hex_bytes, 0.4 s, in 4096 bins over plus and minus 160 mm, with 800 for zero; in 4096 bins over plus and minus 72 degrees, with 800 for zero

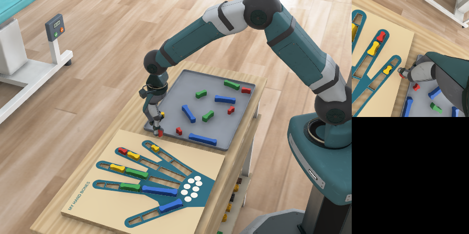R -46 946 1085, 43 80 -43, -56 61 57, 0, tips 45 48 119, 20 46 120, 5 41 64. Base. Camera 1001, 0 64 77, 100 0 0

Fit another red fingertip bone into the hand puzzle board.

97D86780B7FB80B80DFFF800800800800800800800800800800800800
